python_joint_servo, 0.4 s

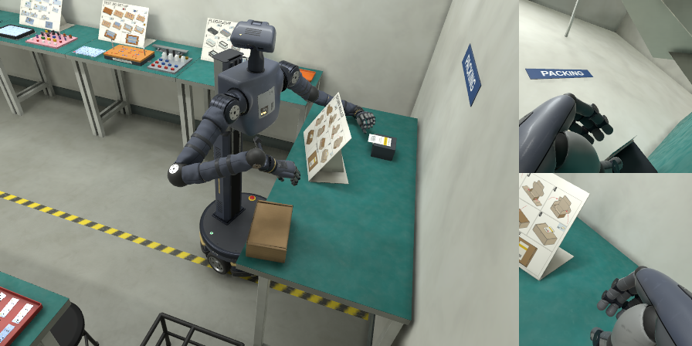R joints 4 63 5 129 95 -67 -6, 400 -225 992, -4 33 -94, 69 69 21, 22, tips 15 28 124, 21 65 125, 4 65 126, -13 66 122, -28 68 109. L joints -2 51 10 50 -21 93 63, 435 500 883, 67 -65 -37, -16 36 -92, 30, tips 15 -24 125, 21 -70 126, 4 -69 125, -12 -70 122, -28 -72 109. Torso joints 679. Base. Camera 956 -1206 1956, -44 62 -65, 79 61 5
right.servo_j([0.071, 1.098, 0.083, 2.246, 1.650, -1.162, -0.110])
right.gripper.move(0.022)
right.move_thumb(0.015, 0.028, 0.124)
right.move_index(0.021, 0.065, 0.125)
right.move_middle(0.004, 0.065, 0.126)
right.move_ring(-0.013, 0.066, 0.122)
right.move_little(-0.028, 0.068, 0.109)
left.servo_j([-0.040, 0.886, 0.182, 0.881, -0.361, 1.614, 1.099])
left.gripper.move(0.030)
left.move_thumb(0.015, -0.024, 0.125)
left.move_index(0.021, -0.070, 0.126)
left.move_middle(0.004, -0.069, 0.125)
left.move_ring(-0.012, -0.070, 0.122)
left.move_little(-0.028, -0.072, 0.109)
torso.move(0.679)
base.move(0.000, 0.000, 0.000)

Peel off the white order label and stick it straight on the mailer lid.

right.servo_j([0.070, 1.098, 0.084, 2.247, 1.650, -1.162, -0.109])
right.move_index(0.021, 0.065, 0.126)
left.servo_j([0.032, 0.854, 0.129, 0.898, -0.392, 1.552, 1.099])
left.move_index(0.021, -0.069, 0.126)
left.move_ring(-0.013, -0.070, 0.122)
